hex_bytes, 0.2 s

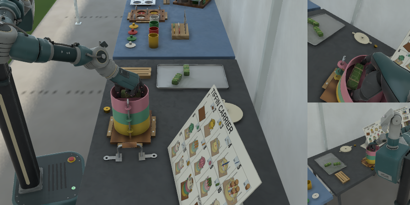R -99 725 1090, 0 97 24, 100 -1 3, 48, tips 15 5 125, 15 92 125, 6 45 63, -10 43 56, -22 42 51. Base. Camera 867, -1 58 82, 100 1 0

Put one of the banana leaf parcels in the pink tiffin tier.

8008008008008008007A680B7DF7FF7FF82E7FD800800800800800800800800800800800800
